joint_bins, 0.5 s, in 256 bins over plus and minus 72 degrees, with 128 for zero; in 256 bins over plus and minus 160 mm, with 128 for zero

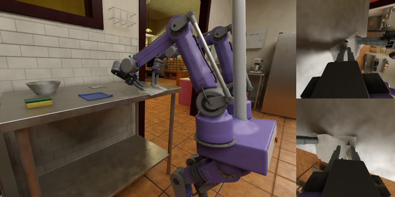R joints -11 13 96 15 79 4, 458 -14 933, -2 28 -96, 7 -96 -28, 33. L joints 14 20 112 55 96 -16, 458 109 929, 0 -82 -58, 1 -58 82, 10. Torso joints 236. Camera -283 774 1102, 69 -68 -25, -70 -71 2

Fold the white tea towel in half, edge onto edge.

131 129 131 134 129 124 115 129 129 129 128 129 128 17 128
